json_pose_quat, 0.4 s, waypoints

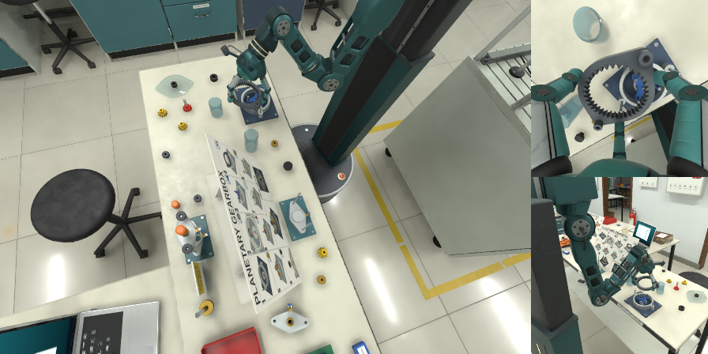R 401 -135 114, 14 -4 -99, -99 -9 -14, 109, tips 0 -67 153, 52 30 153, -53 31 153. Base. Camera 681 379 787, -24 -29 -93, -86 51 6
{"arm": {"position": [0.401, -0.135, 0.114], "rotation": [0.034, -0.736, 0.672, -0.068], "gripper": 0.109, "thumb": [0.000, -0.067, 0.153], "index": [0.052, 0.030, 0.153], "middle": [-0.053, 0.031, 0.153]}, "base": [0.000, 0.000, 0.000]}

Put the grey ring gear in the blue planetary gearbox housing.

{"arm": {"position": [0.354, -0.152, 0.104], "rotation": [0.001, -0.620, 0.784, -0.002], "gripper": 0.095, "thumb": [0.000, -0.045, 0.153], "index": [0.028, 0.010, 0.150], "middle": [-0.027, 0.012, 0.150]}}
